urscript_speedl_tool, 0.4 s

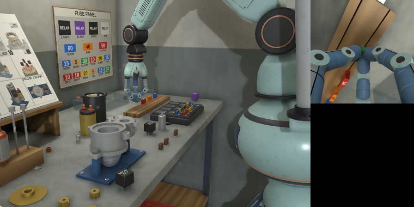R -78 268 1092, -1 100 0, -91 -1 42, 0, tips 0 -9 145, 4 5 144, -5 5 144. Base. Camera 329, 0 26 97, 100 0 0

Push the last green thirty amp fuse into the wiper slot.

speedl(in_tool([-0.099, -0.188, -0.031, 0.00, 0.00, 0.00]), a=5)
rq_move(175)
set_thumb([0.000, 0.000, 0.000])
set_index([0.000, 0.000, 0.000])
set_middle([0.000, 0.000, 0.000])
set_base([0.000, 0.000, 0.000])
